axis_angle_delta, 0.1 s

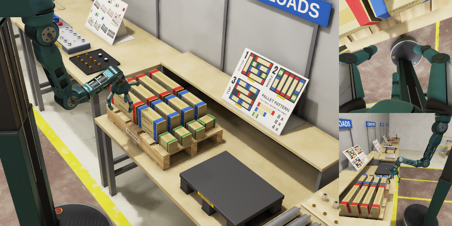R 332 289 284, 0 0 -100, -22 -97 0, 94, tips 0 -55 152, 48 28 153, -47 27 153. Base. Camera 597 -1589 1520, -1 83 -56, 100 1 -1

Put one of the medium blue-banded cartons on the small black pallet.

position: -0.1 0.1 0.0; rotation: -0.65 -0.76 0.01 0.1; gripper: 9.4; thumb: 0.0 0.0 0.1; index: 0.0 0.0 0.0; middle: -0.1 0.0 0.0
base: 6.4 0.2 3.1
